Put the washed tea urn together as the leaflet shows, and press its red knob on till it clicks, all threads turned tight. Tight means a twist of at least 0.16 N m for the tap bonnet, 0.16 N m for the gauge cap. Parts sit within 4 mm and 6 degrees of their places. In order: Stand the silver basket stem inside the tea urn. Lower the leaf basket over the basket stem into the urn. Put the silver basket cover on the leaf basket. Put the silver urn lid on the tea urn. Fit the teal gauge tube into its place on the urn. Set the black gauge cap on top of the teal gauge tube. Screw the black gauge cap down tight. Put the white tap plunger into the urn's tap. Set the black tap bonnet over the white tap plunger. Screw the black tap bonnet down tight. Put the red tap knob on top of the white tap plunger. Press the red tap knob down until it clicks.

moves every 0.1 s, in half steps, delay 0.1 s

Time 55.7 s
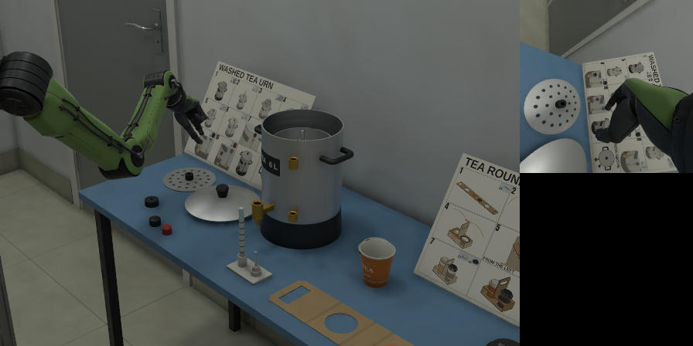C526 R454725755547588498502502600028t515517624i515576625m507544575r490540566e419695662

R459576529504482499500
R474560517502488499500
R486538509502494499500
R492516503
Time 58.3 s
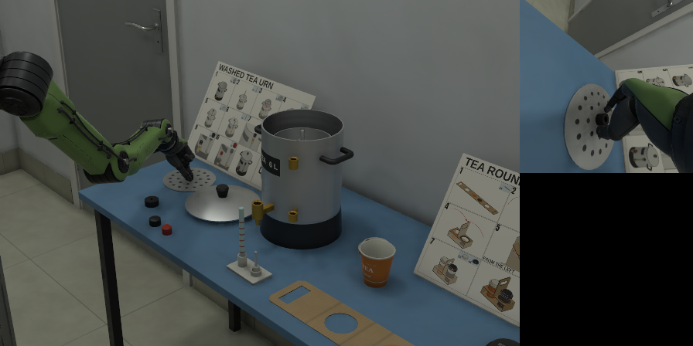C526 R449752758547588504491500600017t515524624i515569625m507544575r490540566e412698663

Rt500503500i500496500
Rt500503500i500496500
Rt500503500i500495500
Rt500504500i500495500
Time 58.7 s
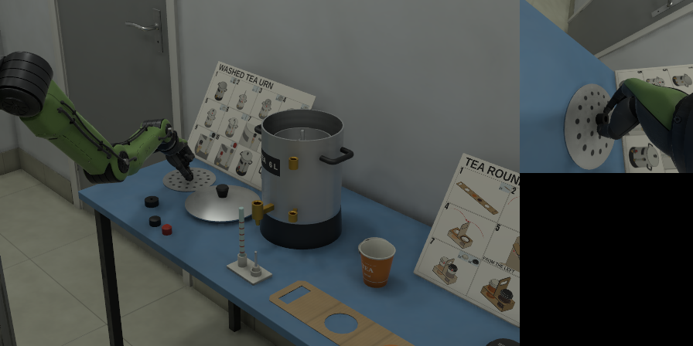C526 R449752758547588504491500600011t515527624i515563626m507544575r490540566e412698663

Rt499499500i500495500
Rt500504499i500495498m500500499
Rt501509498i502491497m500500497r500500497
Rt501516496i502488496
Rm500500497r500500497
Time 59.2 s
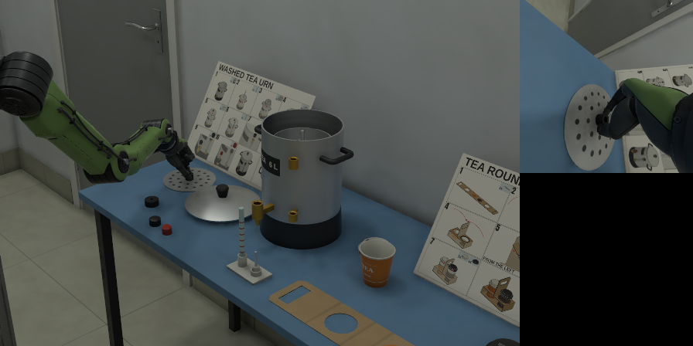C526 R449752758547588504491500600010t515527624i516561625m507544573r490540564e412698663

Rt501515496i501487496m500500497r500500497
Ri502486495m500500497
Rm500500497r500500497
Rm500500497r500501497
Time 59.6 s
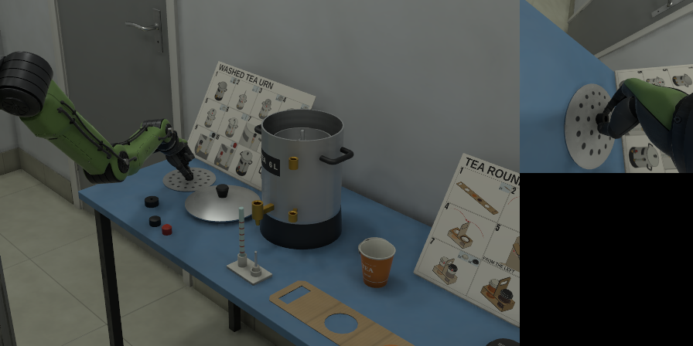C526 R449752758547588504491500600009t515529624i515561625m507544569r490540561e412698663

hold
R500496500i502487496m500500497r500501497
R500482500
R500466500500502500500m500500497r500501498
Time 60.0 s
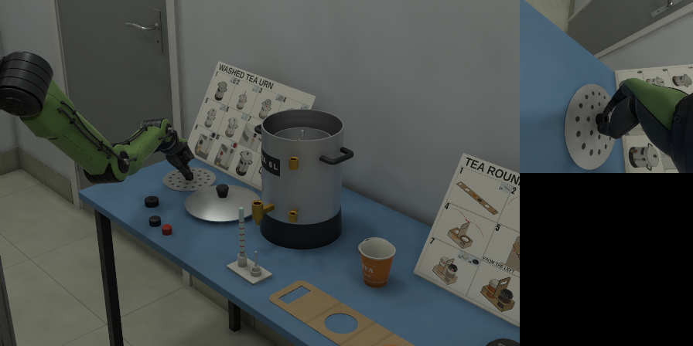C526 R449749758547588504491500600009t515529624i515562625m507544565r490542557e412698663

R501452502
R501442504500504500500m500501498r500501499
R503424508500504500500
R503408509500504500500
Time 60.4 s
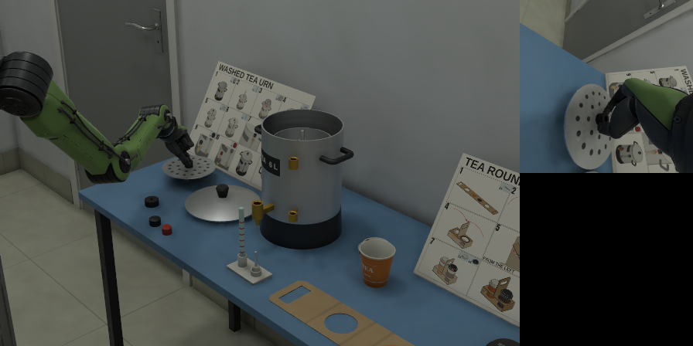C526 R450737759547588503494500600009t515529624i515562625m507545563r490543556e413697663

R505400509500504500500
R505398509500504500500
R505398509500504500500
R505398509500504500500
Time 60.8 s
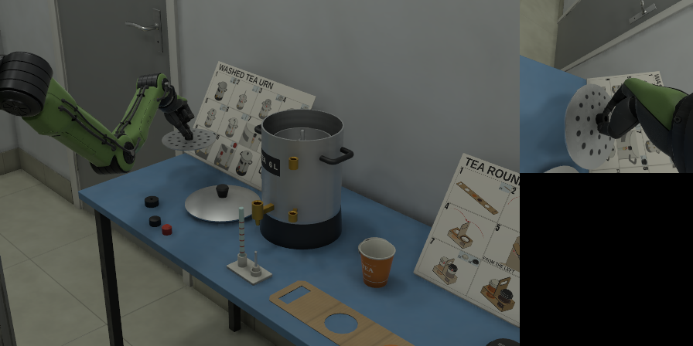C526 R451715761547588502497500600009t515529624i515562625m507545563r490543556e416692668

R506398506500504500500
R506398506
R505398507500502500500
R504398505
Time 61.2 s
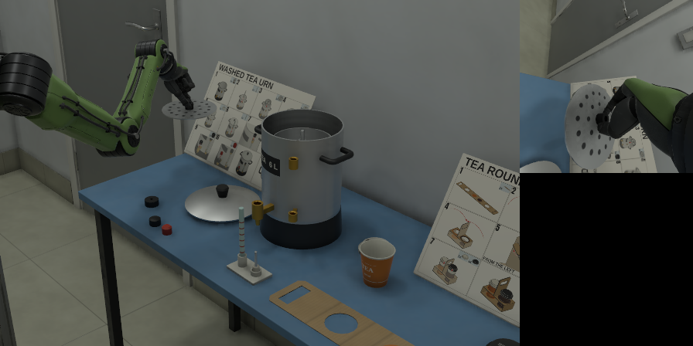C526 R452690763547588501499500600009t515529624i515562625m507545563r490543556e418683676

R504402505
R503408503498500501500
R504428501
R503450501
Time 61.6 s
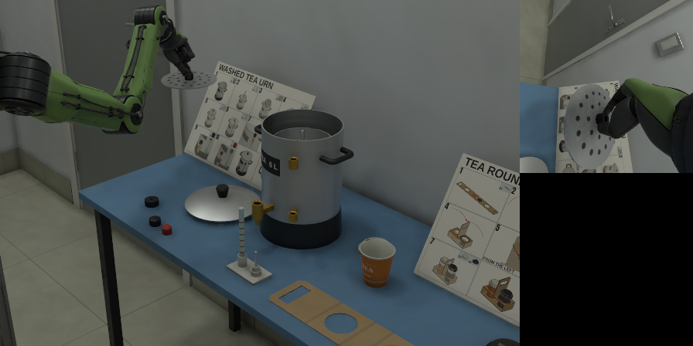C526 R453674764547588500499500600009t515529624i515562625m507545563r490543556e419673683

R503476501
R500492500
hold
hold
hold
